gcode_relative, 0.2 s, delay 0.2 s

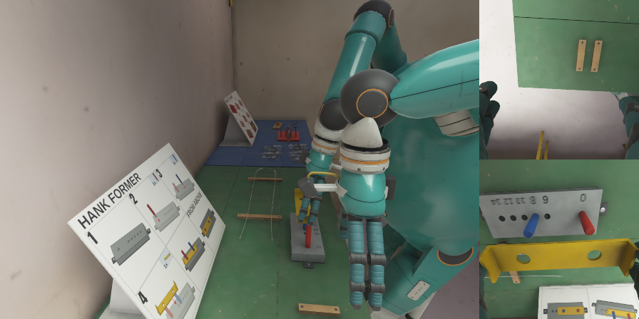R 333 195 131, 26 -1 -97, -1 100 -1, 126, tips 0 -83 141, 12 82 142, -12 81 142. L 284 509 203, -1 0 -100, 0 -100 0, 126, tips 0 75 145, 12 -74 147, -12 -74 147. Base. Camera 391 896 494, 14 -93 -33, -99 -14 -3

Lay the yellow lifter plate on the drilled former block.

T1 G91 G1 X4.3 Y4.2 Z-0.1
M100 (base) -4.9 -4.1 0.0
